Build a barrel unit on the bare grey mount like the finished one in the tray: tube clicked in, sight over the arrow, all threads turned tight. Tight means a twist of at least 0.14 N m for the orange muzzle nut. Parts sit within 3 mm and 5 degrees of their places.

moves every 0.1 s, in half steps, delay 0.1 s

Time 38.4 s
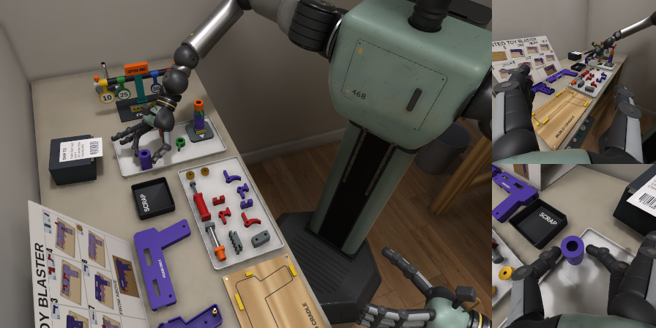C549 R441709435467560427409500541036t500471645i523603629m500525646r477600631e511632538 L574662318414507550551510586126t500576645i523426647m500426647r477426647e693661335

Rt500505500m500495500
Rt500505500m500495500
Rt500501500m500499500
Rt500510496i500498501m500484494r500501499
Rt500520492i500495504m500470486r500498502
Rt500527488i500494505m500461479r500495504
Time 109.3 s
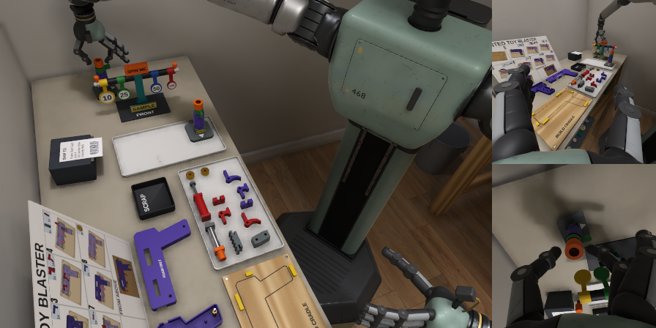C549 R389689522500600504591498541040t500470645i523598633m500528647r477596634e469599490 L574662318414507550551510586126t500576645i523426647m500426647r477426647e693660335

R504498500498396496500i500503497
R504498500500394496500
R504498500500396496500i500503497
R503496501498396496500i500503497r500501499
R503496501498396496500i500503498
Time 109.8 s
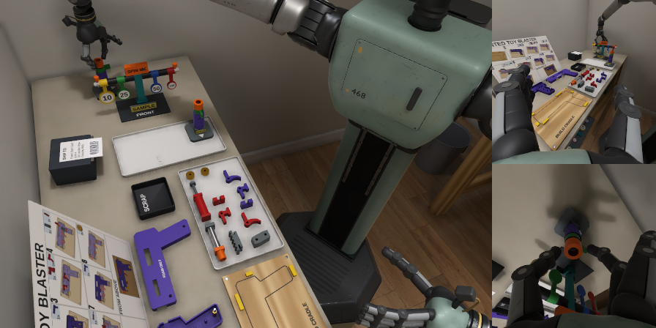C549 R389689521501600504515496599040t500470645i523600632m500528647r477602629e469600490 L574662318414507550551510586126t500576645i523426647m500426647r477426647e693660335

R505498502498396496500
R504498500498400496500i500503497e500514504
R503498501498426496500
R502496499497458499500i500501499e501500502
R504498500498480501500
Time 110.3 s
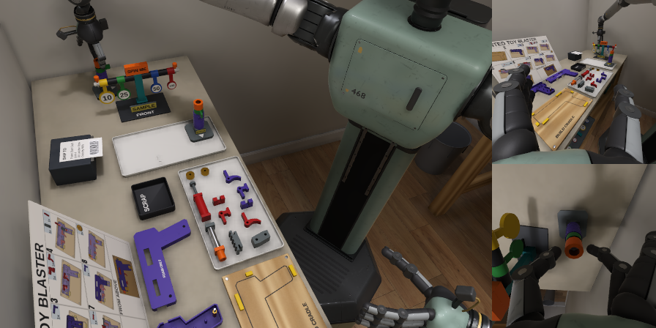C549 R389689522501600504437497578040t500470645i523603629m500528647r477602629e469603491 L574662318414507550551510586126t500576645i523426647m500426647r477426647e693660335

hold
hold
hold
R502496499500498500500t500504500m500496500
R501492497500492500500t500505500m500495500
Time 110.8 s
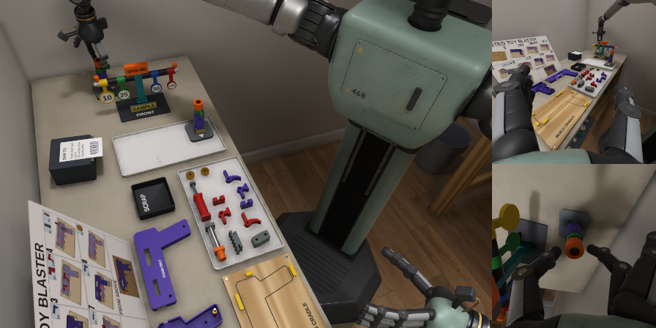C549 R389689522500600504432497574039t500471645i523603629m500527647r477602629e469602491 L574662318414507550551510586126t500576645i523426647m500426647r477426647e693660335

R501492497500490500500t500505500m500495500
R502494499500494500500t500505500m500495500
Rt500505500m500495500
Rt500509497i500498502m500486495r500498502
R504500500t500521492i500494505m500468485r500496504
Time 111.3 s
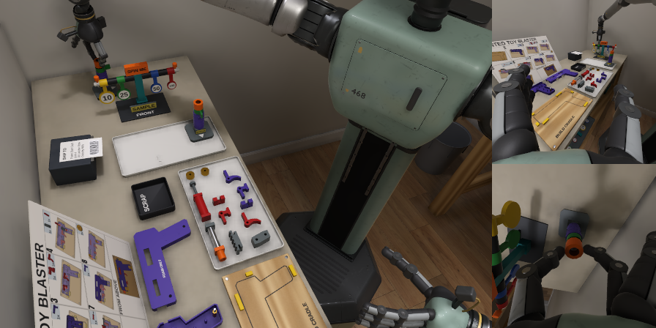C549 R389688521500600504429498570025t500478645i523602629m500521647r477602629e469602491 L574662318414507550551510586126t500576645i523426647m500426647r477426647e693660335

R504508500t500529485m500457473r500494505
R503510501500512500500i500494505m500459475r500494505
R503510501501532502500t500530485i500494505m500457474r500494505
R503508501501554502500t500532483i500493505m500453469r500494505
R503508501499574503500t500533482i500493505m500451467r500493505
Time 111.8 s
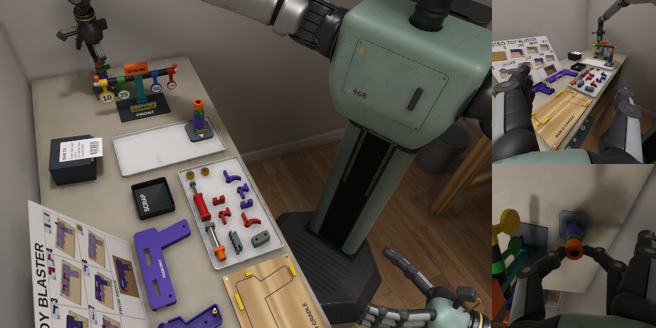C549 R389689521500600504446496584021t500480643i523593637m500519645r477595636e469602490 L574662318414506550551510586126t500576645i523426647m500426647r477426647e693660335

R503508501499588503500i500493504m500451466
R503506501499590503500i500493504
R503506501501590502500i500494503r500496502
R502508499501592502500i500494503r500495503
R502508499500592504500i500494503r500495503
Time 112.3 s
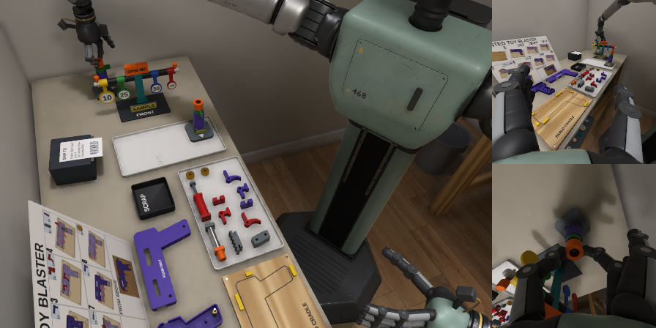C549 R389689521500600504526496596021t500480643i523583642m500520645r477586641e469601490 L574662318414507550551510586126t500576645i523426647m500426647r477426647e693660335

R502506499500590504500i500495503r500495502
R502506499501590502500
R502508499501592502500
R502508499499592503500i500499500r500496502
R502506499499592503500
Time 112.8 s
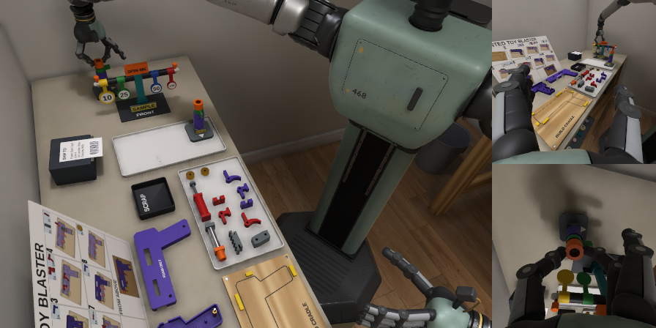C549 R389689521500600504590499544021t500480643i523578645m500519645r477581644e469602490 L574662318414507550551510586126t500576645i523426647m500426647r477426647e693660335

R503508501499590503500
R503508501499586503500
R503508501501570502500
R502508499501548502500
R502508499501524502500
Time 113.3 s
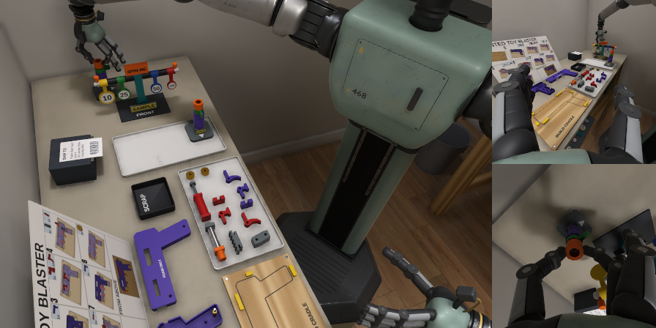C549 R389689521500600504598501478021t500480643i523578645m500519645r477578645e468605489 L574662318414507550551510586126t500576645i523426647m500426647r477426647e693660335

R501508502500508500500
hold
hold
R501496502t500521491m500466484
R503494501t500504499m500493499
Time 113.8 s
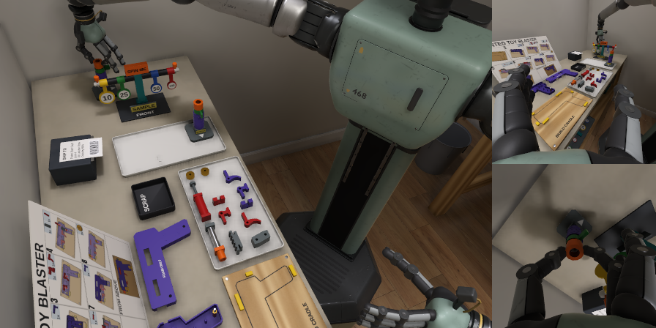C549 R389689521501600504597500474022t500480643i523578645m500519645r477578645e468606489 L574662318414507550551510586126t500576645i523426647m500426647r477426647e693660335

Rt500499500m500500501
Rm500500499
Rt500500499m500500499
R503496501498498501500m500500499
R503496501500486500500t500497500m500503500e502488504
R503496501500470500500t500494500i500511494m500506500r500511494
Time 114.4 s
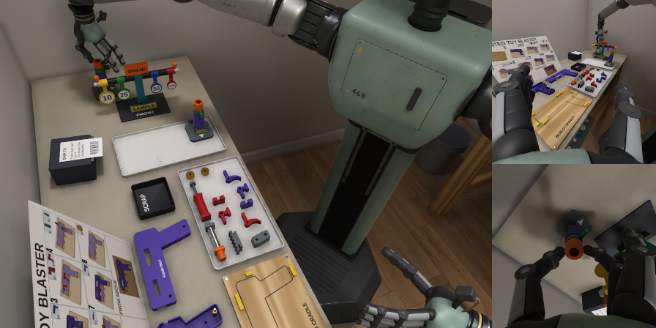C549 R389689521500600503597500476027t500477643i523578645m500522646r477578645e468604489 L574662318414507550551510586126t500576645i523426647m500426647r477426647e693660335

R504494498500440500500t500493501i500514492m500506501r500514492
R504496500499410498500t500495501i500514492m500504501r500517490
R503496501498398496500i500513491r500513491
R504498503498396496500i500511492r500511492
R505498502499396498500i500508493r500507494
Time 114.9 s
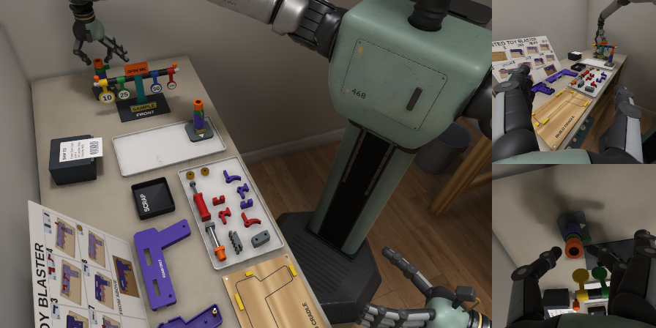C549 R389689521501600503589498546039t500471644i523596635m500528647r477596634e469600490 L574662318414507550551510586126t500576645i523426647m500426647r477426647e693660335

R505498502499394498500
R504496500498394496500i500502498
R503496501500396496500r500504497
R503498501498396496500r500504496
R504498500498396496500r500503497e501506502
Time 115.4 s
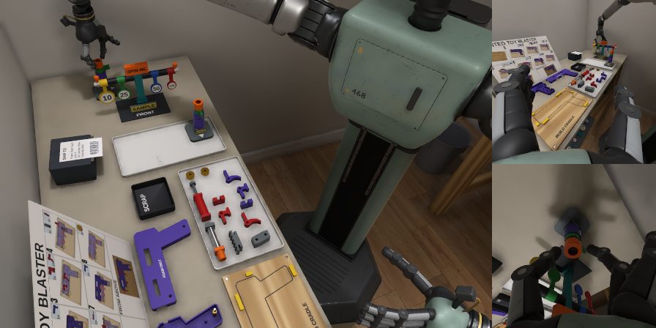C549 R389689521501600504509496600039t500471645i523602629m500528647r477601631e469602491 L574662318414507550551510586126t500576645i523426647m500426647r477426647e693660335

R505498502498398496500
R504496498498400496500e501510502
R504498500499426498500
R504498498499456498500
R504498500499480498500
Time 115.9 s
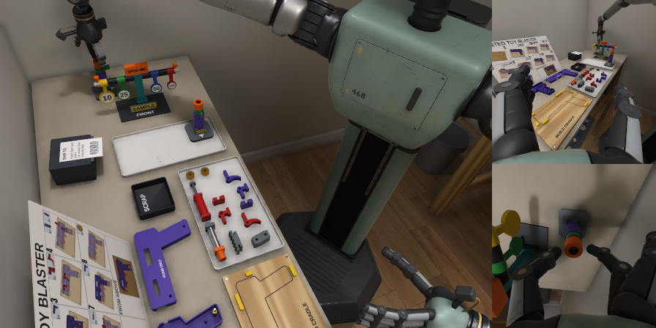C549 R389689521501600504433498574039t500471645i523602629m500528647r477602629e469604491 L574662318414507550551510586126t500576645i523426647m500426647r477426647e693660335

hold
hold
R503496501
hold
hold
Rt500501500m500498500
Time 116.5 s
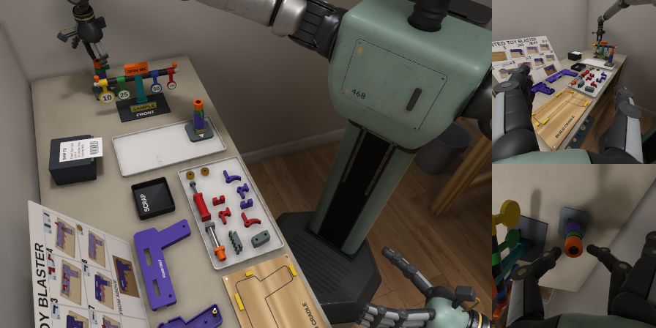C549 R389689521501600504429498570039t500471645i523602629m500528647r477602629e469604491 L574662318414507550551510586126t500576645i523426647m500426647r477426647e693660335

R501496497t500504500m500495500
R500494496501502502500m500495500
Rt500504500m500495500
Rt500504500m500495500
Rt500504500m500496500
Rt500504501
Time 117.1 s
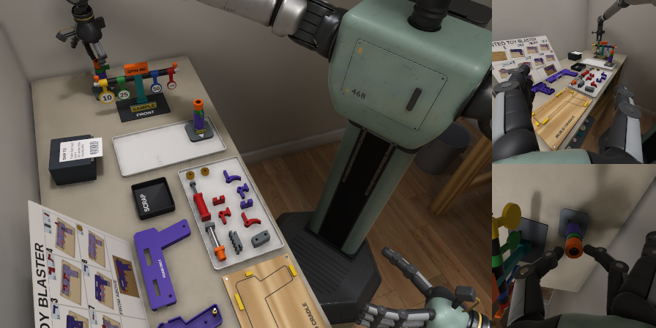C549 R389688521501600504430498571028t500476644i523602629m500522647r477602629e469604491 L574662318414507550551510586126t500576645i523426647m500426647r477426647e693660335

R504502500t500506498i500499501m500489496r500499501
R504508500500504500500t500520492i500496504m500468485r500495504
R503510501500522500500t500531484i500494505m500454470r500494505
R503508501501544502500i500494505r500494505
R503506501501566502500t500530485i500494505r500494505
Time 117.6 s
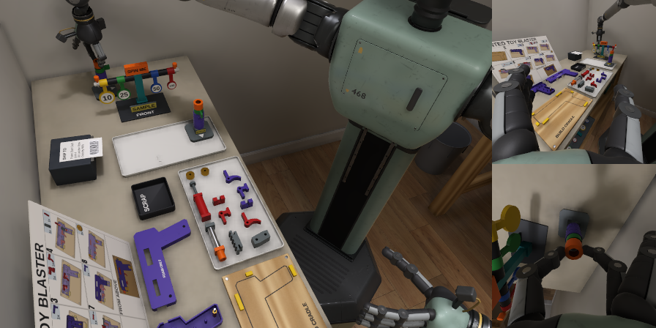C549 R389689521501600504438497578022t500479644i523598633m500519645r477598633e469604491 L574662318414507550551510586126t500576645i523426647m500426647r477426647e693660335

R503504501502582504500t500530485i500494505m500455471r500494505
R503506501502590504500i500493505m500454470r500493505
R503506501502590504500t500530484r500493504
R503506501502590504500
R502506499502590504500i500496502r500494504
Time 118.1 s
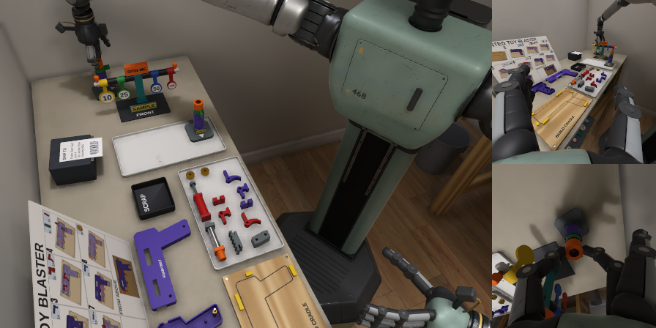C549 R389690521501600504510496599021t500480643i523589640m500519645r477588640e469602490 L574662318414507550551510586126t500576645i523426647m500426647r477426647e693660335

R502506499502590504500t500530484i500496502m500453469r500493504
R502506499502590504500t500531483i500495503m500451467
R502508499501590502500t500532483i500495503m500451466r500498501
R502508499501590502500r500498501
R500506500502590504500
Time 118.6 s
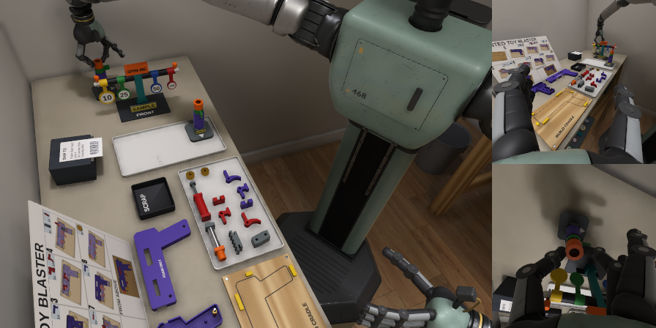C549 R389690521501600504581496559021t500480643i523583643m500519645r477582644e468604489 L574662318414507550551510586126t500576645i523426647m500426647r477426647e693660335

R502508499502590504500
R502508499501590502500
R503508501501586502500
R503508501501572502500
R503506501501552502500
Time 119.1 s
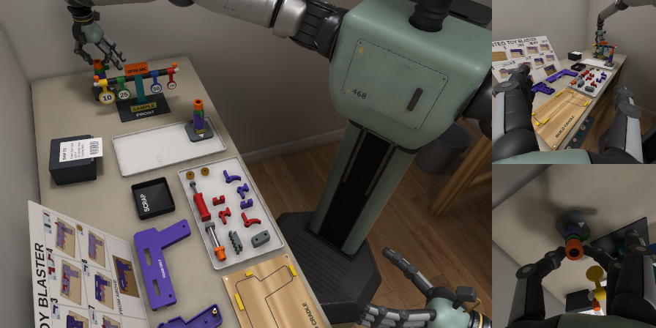C549 R389690521502600504598499482021t500480643i523582644m500519645r477580644e467608488 L574662318414507550551510586126t500576645i523426647m500426647r477426647e693660335

R503506501500528500500
hold
hold
hold
R503496501t500529485m500455472
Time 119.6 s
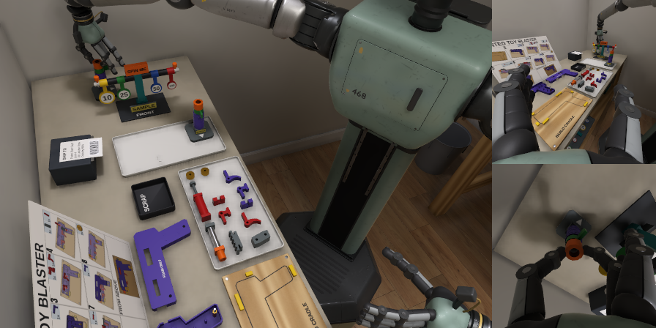C549 R389689521502600504594499465021t500480643i523582644m500519645r477580644e467609488 L574662318414507550551510586126t500576645i523426647m500426647r477426647e693660335

R503492501t500514495m500477491
Rt500500499m500499500
Rt500499500m500499500
Rm500500499
R502496499501498502500t500500499m500500499
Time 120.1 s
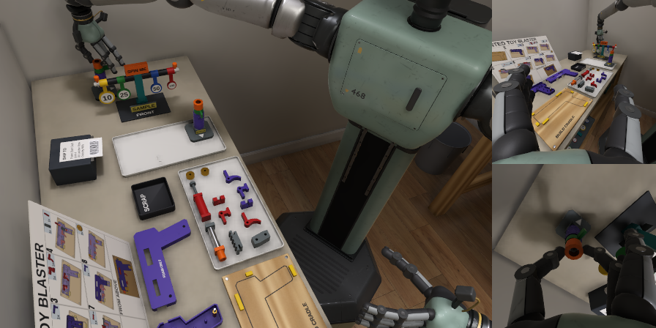C549 R389689521502600504594499465026t500477644i523582644m500521646r477580644e467608488 L574662318414507550551510586126t500576645i523426647m500426647r477426647e693660335

R503496501501488502500t500499500m500501500e502484504
R503496501500470500500t500495500i500504498m500505500r500504498
R504496500499438498500t500493501i500511493m500507501r500513492
R505496502498410496500t500494501i500512493r500514492
R505496502498398496500t500497501i500511493m500503500r500513491
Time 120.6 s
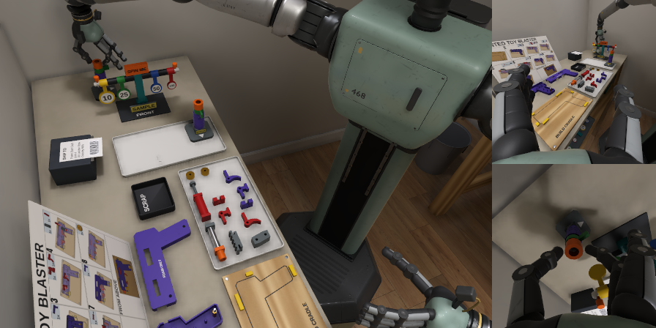C549 R389689521502600504600498508038t500472644i523590639m500527646r477590639e468604489 L574662318414507550551510586126t500576645i523426647m500426647r477426647e693660335

R505498502496394497500i500510492r500511492
R504496500496396497500r500508493
R503496501496396497500r500506495
R503498501496396497500
R505498502496396497500i500505496
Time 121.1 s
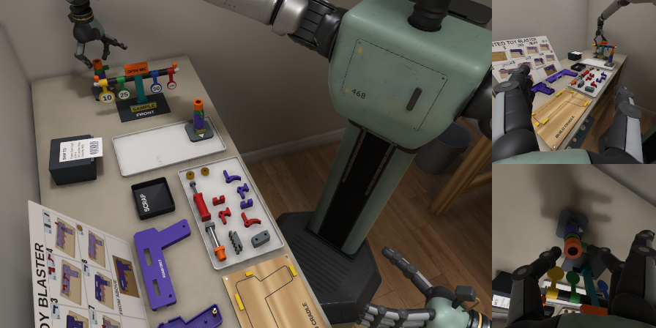C549 R389689521502600504547496588040t500471645i523596635m500528646r477602629e469602490 L574662318414507550551510586126t500576645i523426647m500426647r477426647e693660335

R504498500496396497500
R503498501496396497500
R504498500497394495500i500504496e498514501
R504496500496402495500e499500498
R503496496496426497500i500503497
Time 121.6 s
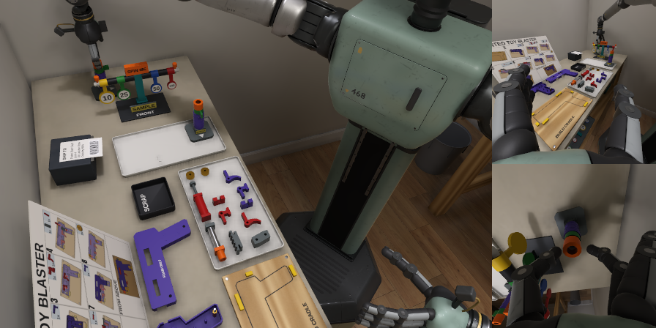C549 R389689521503600503454498589040t500471645i523600632m500528646r477603629e469604491 L574662319414507550551510586126t500576645i523426647m500426647r477426647e693660335

R504498500498456501500
R503498501500480500500
R503496501500494500500
Ri500504496
hold
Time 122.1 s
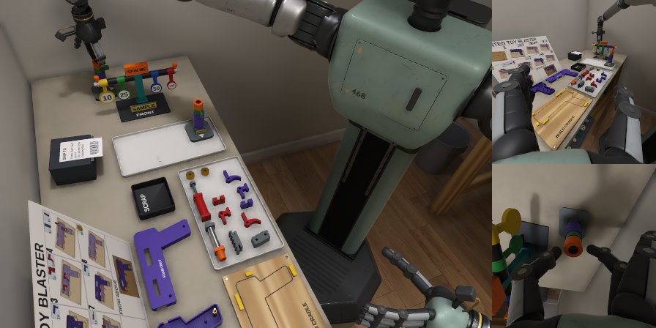C549 R389689521502600503436499577040t500471645i523600631m500528646r477603629e469605491 L574662318414507550551510586126t500576645i523426647m500426647r477426647e693660335

hold
Rt500501500i500502498m500499500
R501496497500498500500t500504500m500496500
R500496496500496500500
R501498497500496500500t500504500i500503497m500496500
Rt500504500m500496500
Rt500504500m500496500
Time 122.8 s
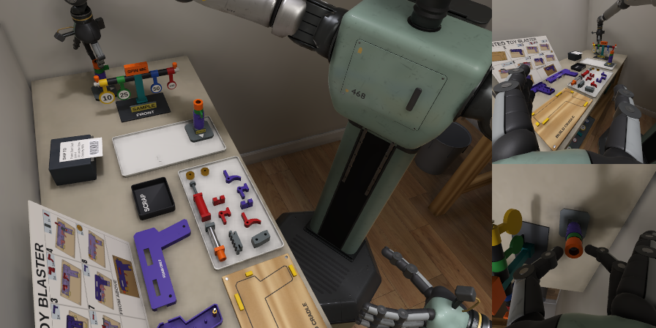C549 R388689520502600503434499576032t500474645i523599632m500524646r477603629e469606491 L574662318414507550551510586126t500576645i523426647m500426647r477426647e693660335

Rt500504500m500496500
R504500500t500503499m500495499
R504506500500504500500t500517494i500501499m500475490r500498502
R504508500501520502500t500530486i500498501m500458475r500495505
R504508500501542502500t500535480i500496503m500451465r500493506
